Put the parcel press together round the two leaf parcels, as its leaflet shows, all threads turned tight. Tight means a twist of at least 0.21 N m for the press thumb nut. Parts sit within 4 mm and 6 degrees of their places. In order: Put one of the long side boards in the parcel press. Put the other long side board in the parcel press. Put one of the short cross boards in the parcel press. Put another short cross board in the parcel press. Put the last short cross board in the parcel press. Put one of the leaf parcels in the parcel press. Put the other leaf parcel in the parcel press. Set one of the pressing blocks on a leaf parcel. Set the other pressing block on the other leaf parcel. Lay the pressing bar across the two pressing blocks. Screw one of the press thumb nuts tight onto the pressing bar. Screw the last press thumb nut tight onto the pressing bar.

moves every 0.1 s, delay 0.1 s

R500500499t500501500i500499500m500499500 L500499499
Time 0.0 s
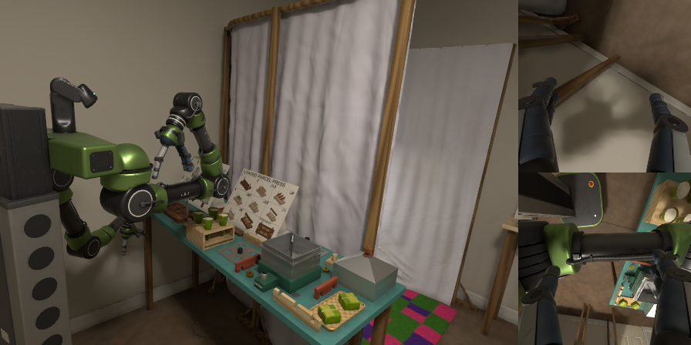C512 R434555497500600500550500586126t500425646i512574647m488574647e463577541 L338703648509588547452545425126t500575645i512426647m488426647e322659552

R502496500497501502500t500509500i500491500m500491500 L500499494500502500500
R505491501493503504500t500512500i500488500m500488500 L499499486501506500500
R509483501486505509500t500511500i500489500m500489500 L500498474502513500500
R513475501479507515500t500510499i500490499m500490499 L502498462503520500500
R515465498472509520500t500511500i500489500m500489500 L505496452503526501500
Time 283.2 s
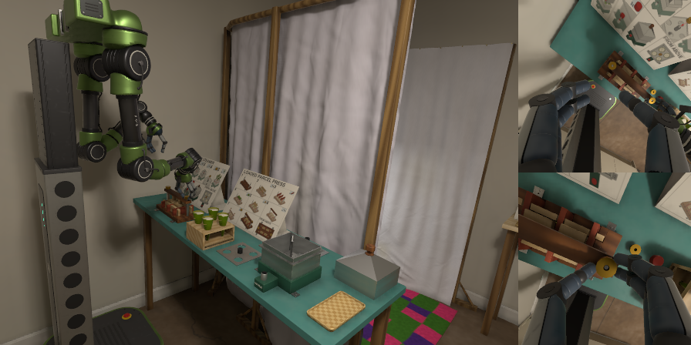C512 R417620627511597521594496466026t500479645i512522646m488521646e390563532 L367568666511599512597493475041t500529645i512471647m488472646e310563601

R500498501485500505500t500488500i500512500m500513500
R500497502482500506500i500510500m500510500
R501497501483500505500t500492500i500506500
R501498501489500504500
R500498499
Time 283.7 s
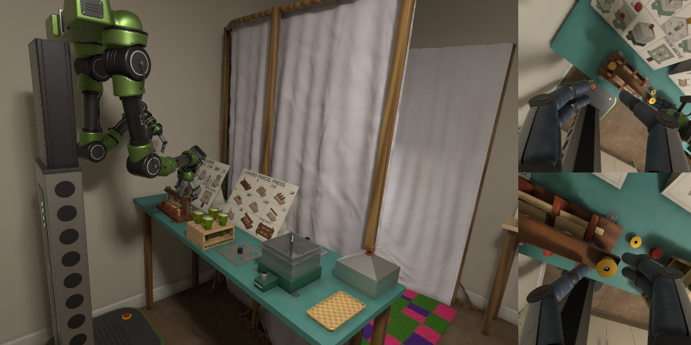C512 R417620628504600501594496467049t500466645i512533647m488532646e395561543 L367569667511599511597493475041t500529645i512471647m488472646e310563601

hold
hold
R500499499
R502499500
R514500505
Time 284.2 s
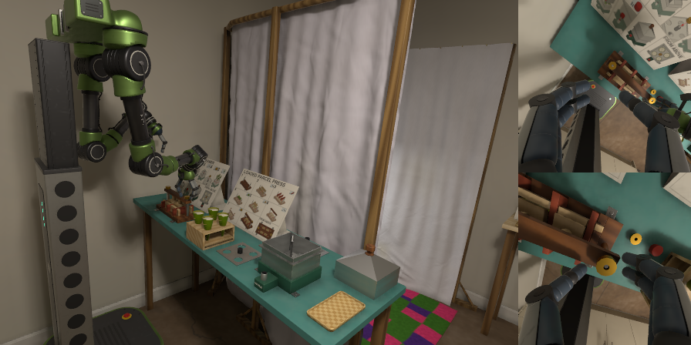C512 R417620628503600499594497467050t500466645i512533647m488533646e395561544 L367568666511599512597493475041t500529645i512471647m488472646e310563601

R528500509
R536500507
R536499500
R527499487
R515499476
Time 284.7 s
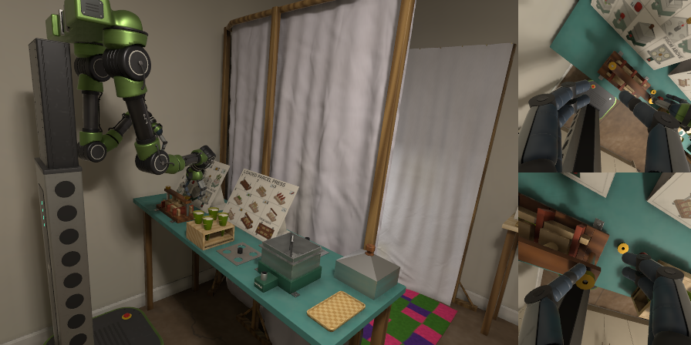C512 R429620629503600499594497467051t500464645i512533647m488533646e400559549 L367569667511599511597493475041t500529645i512471647m488472646e310563601

R499500469t500502500
R483501468t500501501
R472502477
R467502491t500494502
R472501509t500491502
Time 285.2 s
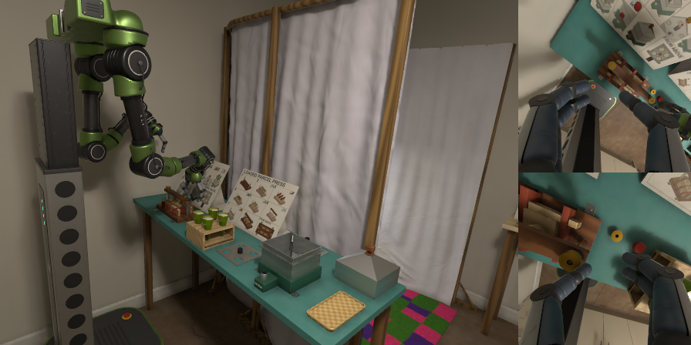C512 R425620620503600499594497466043t500473645i512533647m488533646e395562540 L367568666511599512596493475041t500529645i512471647m488472646e310563601

R482500523t500490502
R499500530t500492501
R514499530t500495500
R524500519
R528499505t500502499
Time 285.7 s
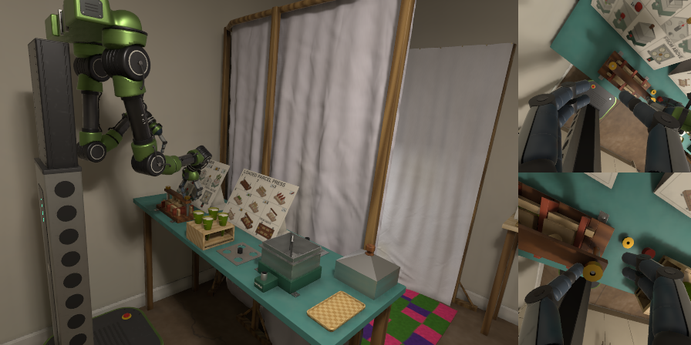C512 R424620630503600499594497467055t500460646i512533647m488533646e399560548 L367569667511599511597493475041t500529645i512471647m488472646e310563602

R523499488t500503499
R514499476t500504499
R499500470t500505499
R483500468t500505499
R471501476499499500500
